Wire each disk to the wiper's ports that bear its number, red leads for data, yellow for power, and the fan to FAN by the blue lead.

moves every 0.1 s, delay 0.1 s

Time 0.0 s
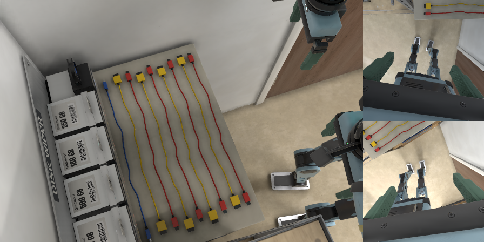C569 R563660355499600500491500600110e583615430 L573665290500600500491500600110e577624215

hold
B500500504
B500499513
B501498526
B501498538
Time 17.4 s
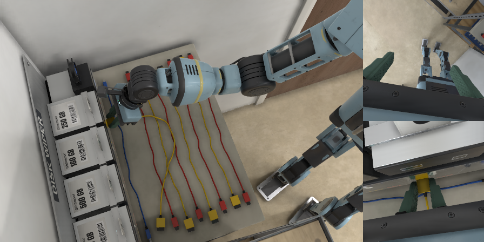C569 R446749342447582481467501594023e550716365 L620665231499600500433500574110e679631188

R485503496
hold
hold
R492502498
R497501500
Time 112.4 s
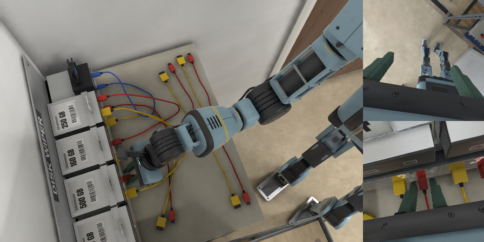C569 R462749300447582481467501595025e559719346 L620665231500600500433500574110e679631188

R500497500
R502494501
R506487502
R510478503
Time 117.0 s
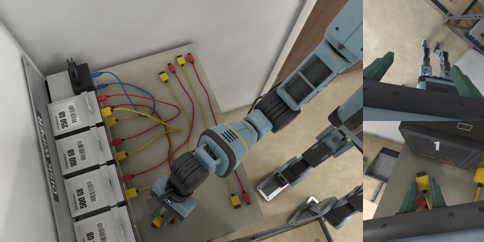C569 R485746272463582456424500565023e565720341 L619665231500600500433500574110e679631188

R489456527500525499500
R487463530501525499500
R486479529501522500500
R485496526500518500500
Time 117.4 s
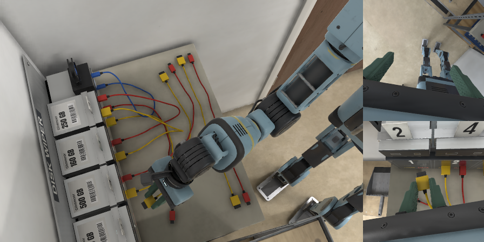C569 R480727283451583472450500587023e563718338 L620665231500600500433500574110e679631188

R484506518500511500500
R483510509500505500500
R486509502
R491504498
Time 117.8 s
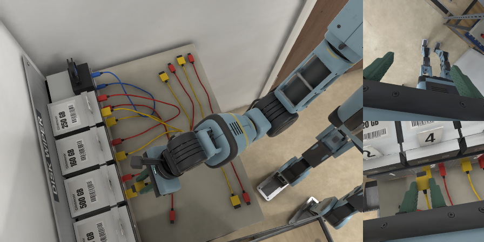C569 R473728291447583481467500594023e561717338 L620665231500600500433500574110e679631188

R495501498
hold
hold
hold
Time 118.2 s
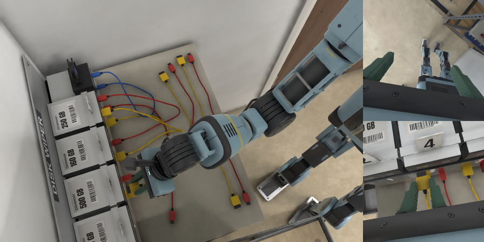C569 R471730290447583481467500594023e560716337 L620665231500600500433500574110e679631188

R499498501499500502500
R498496502498501503500
R498497502
R498499500
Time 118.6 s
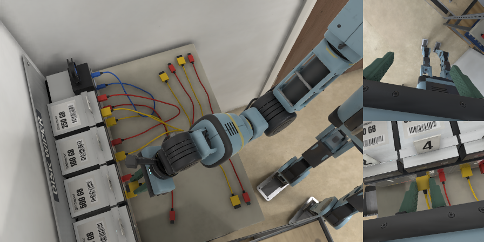C569 R470729291445581480468501595023e561717338 L620665231500600500433500574110e679631188

R496501499
R494502499
R492502498
R490501497
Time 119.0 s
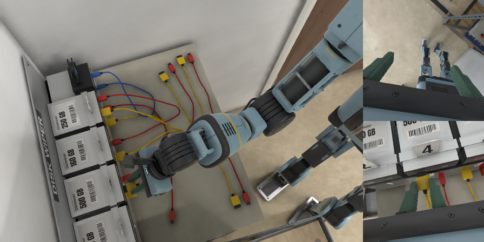C569 R468729290445581480468501595023e560716338 L620665231500600500433500574110e679631188

R489502497
R486502496
R484503495
R483503495
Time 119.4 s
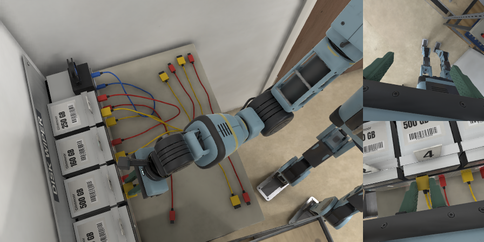C569 R466729290446582481468501595023e557714337 L621665231499600500433500574110e679631188

R485503496
R485503496499500503500
hold
hold
R492502498
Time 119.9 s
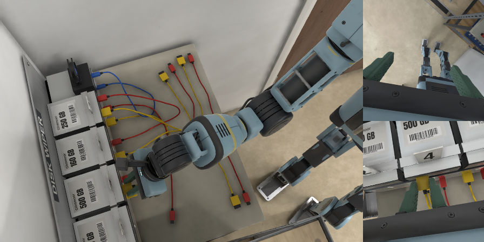C569 R466729289447583481468501595023e556713336 L621665232499600500433500574110e679631188

R498501500
R500501501
R502500501
hold
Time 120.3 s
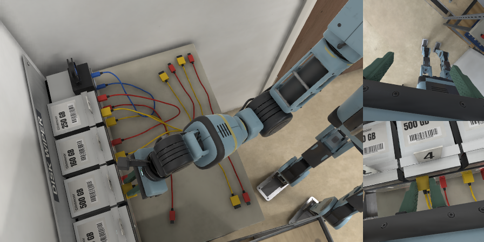C569 R466729289445581480468501595023e557715337 L619665231500600500433500574110e679631188

hold
R500500500
hold
hold
R501500501
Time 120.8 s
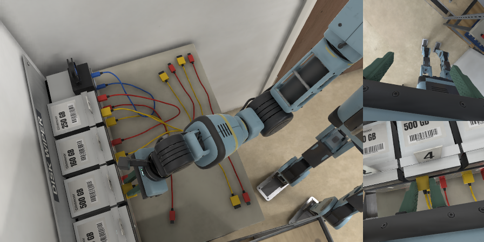C569 R466729289445581480468501595023e558715337 L620665231500600500433500574110e679631188

R501500501500500500510
hold
hold
hold
hold
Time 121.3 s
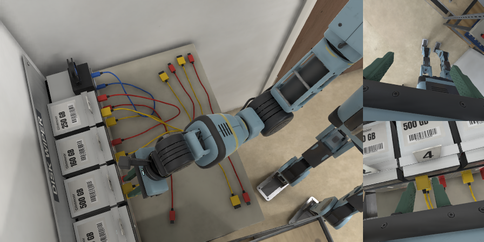C569 R466729290445581480468501595033e558715337 L620665231500600500433500574110e679631188

R502497501
R505494502500500500497
R510490503
R515487504500499500493
R520489503500495500500
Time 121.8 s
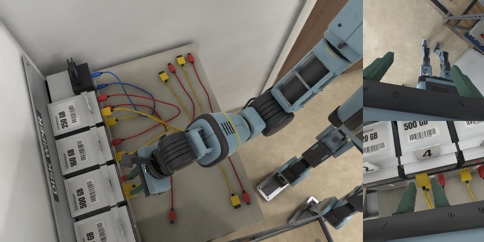C569 R468727291445581480468501595030e559716337 L619665231500600500433500574110e679631188

R523494501501490500500
R521499497501483500500
R518502491501476499500
R515507487501472499500
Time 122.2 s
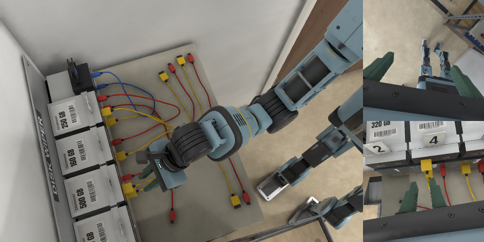C569 R478723291448581472453500588023e563719341 L620665231500600500433500574110e679631188

R514511486501470500500
R514519487500469499500
R514524487500469499500
R514528488501470500500
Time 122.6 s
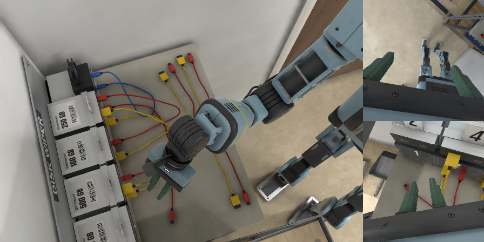C569 R484728285466581453419500559023e561720349 L620665231500600500433500574110e679631188

R515530488501470500500
R515530489501472499500e494497504
R513529490500476499500
R511523491500483500500
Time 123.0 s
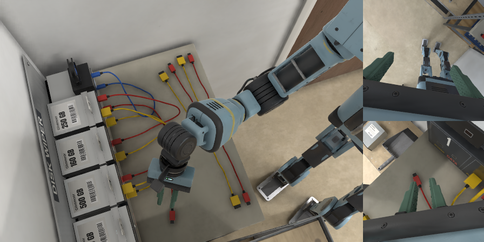C569 R491741280489582444402500518023e558719353 L619665231500600500433500574110e679631188

R507516495500490500500
R504508498500496500500
R501503499
hold
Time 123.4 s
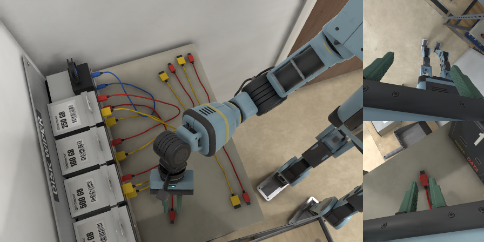C569 R494749277500582443400500500023e557719353 L619665231500600500433500574110e679631188

hold
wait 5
R500502498
R499504496500499500500
R499507494
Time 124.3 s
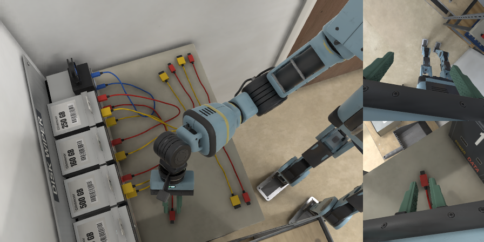C569 R494749277499582443400500501023e557719353 L620665231500600500433500574110e679631188

R499510493
R499511494
R499508497
R500505499
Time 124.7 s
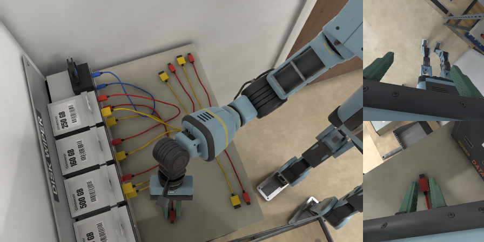C569 R494753274500582443400500500023e556718351 L619665231500600500433500574110e679631188

R500504499
hold
hold
hold
